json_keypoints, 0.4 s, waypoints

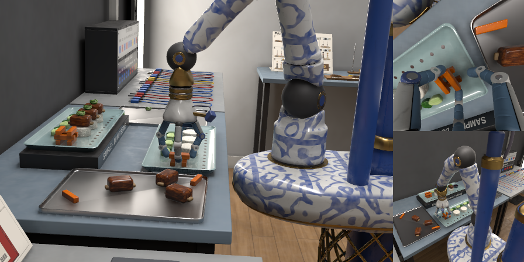R 373 52 43, -1 1 -100, 87 49 -1, 52, tips 0 -37 146, 23 14 144, -33 20 147. Base. Camera 305 1345 450, 2 -97 -26, -100 -3 5
{"arm": {"points": [374.9, 51.1, 162.7, 341.7, 34.3, 43.0, 404.6, 69.3, 42.3], "thumb": [0.0, -36.6, 146.3], "index": [23.5, 13.7, 144.2], "middle": [-32.7, 19.7, 146.6]}, "base": [0.0, 0.0, 0.000]}

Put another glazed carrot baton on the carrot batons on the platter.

{"arm": {"points": [374.9, 50.6, 156.1, 348.4, 37.5, 36.4, 398.3, 65.2, 35.9], "thumb": [0.0, -34.7, 146.3], "index": [23.3, 13.5, 144.1], "middle": [-30.9, 16.5, 146.6]}, "base": [0.0, 0.3, 0.000]}
